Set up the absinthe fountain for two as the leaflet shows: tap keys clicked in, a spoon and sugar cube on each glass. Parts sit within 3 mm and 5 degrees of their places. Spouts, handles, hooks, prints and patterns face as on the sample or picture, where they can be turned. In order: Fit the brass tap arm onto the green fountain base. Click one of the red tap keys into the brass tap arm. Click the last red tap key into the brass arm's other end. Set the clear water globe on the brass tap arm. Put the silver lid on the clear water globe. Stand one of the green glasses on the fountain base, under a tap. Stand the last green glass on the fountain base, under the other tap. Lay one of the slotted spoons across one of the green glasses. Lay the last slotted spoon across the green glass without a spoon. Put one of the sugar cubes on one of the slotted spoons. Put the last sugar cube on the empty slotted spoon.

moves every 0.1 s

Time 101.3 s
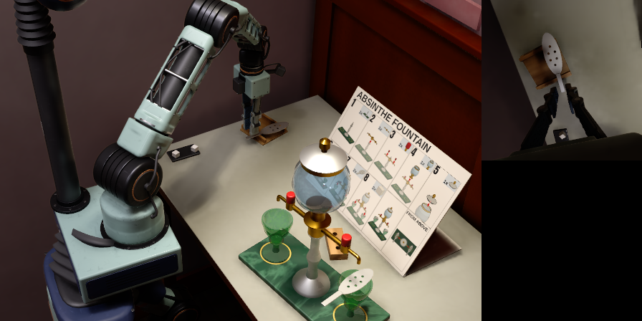C540 R502798641500600501554501416021e480681570

R500504500
R500508500
R500513500
R500516499
R500514499
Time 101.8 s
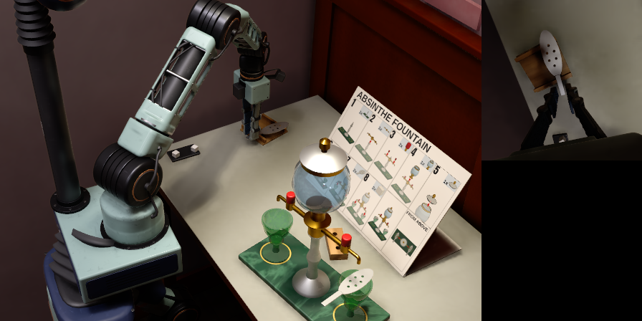C540 R502802641500600501554500416021e481683572

R500510500
hold
hold
R500499500500500500479
hold
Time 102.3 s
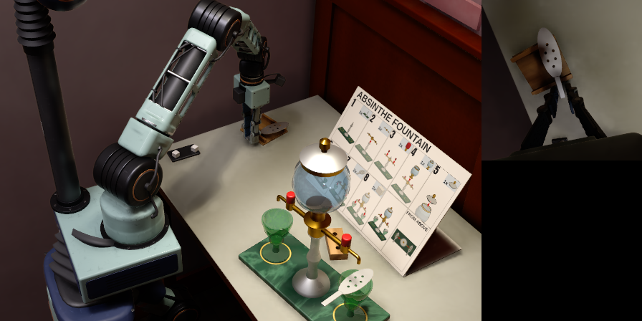C540 R502806641500600501554500416020e482684573

hold
hold
hold
hold
hold
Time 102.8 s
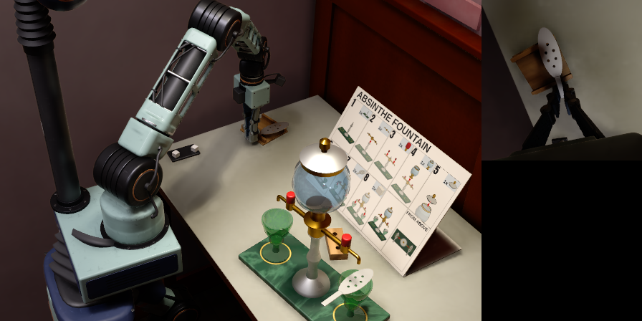C540 R502806641500600501554500416010e482684573

hold
R500494500
R499486500
R495474496500499500500
R491465491500498500500
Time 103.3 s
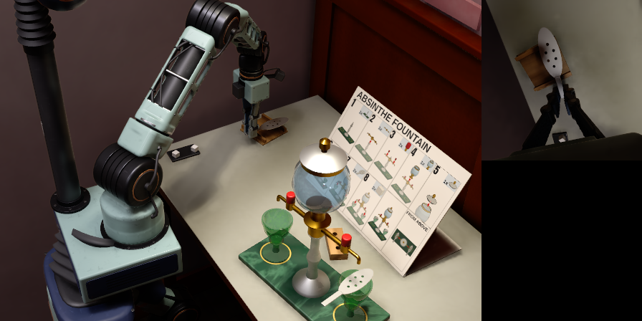C540 R501800641500600501554501416010e480681571

R486458484500496499500
R482457478500495499500
R481460475500496499500
R484466474500497500500
R489477479500497500500
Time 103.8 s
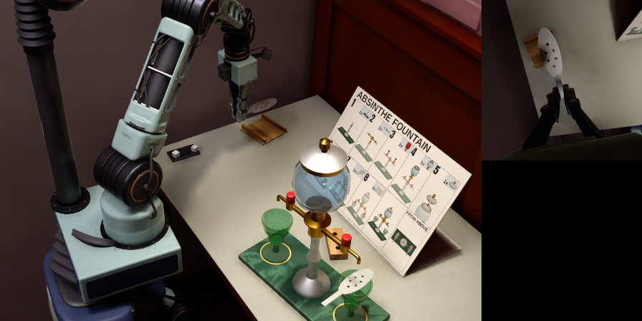C540 R492779629502600503560501420010e470664555

R495487486
R499495494499499501500
R500499498
hold
hold
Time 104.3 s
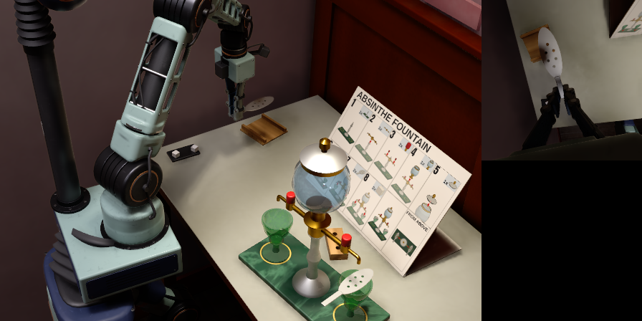C540 R491775625502600502561501421010e468662551

hold
B499498500
B498494500
B496490500
B495487500
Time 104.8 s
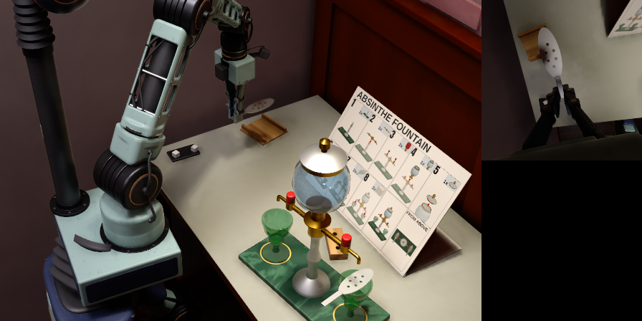C540 R491775622502600502561501421010e468662549

B494484500
B493480500
B491476500
B489473500
B489471500
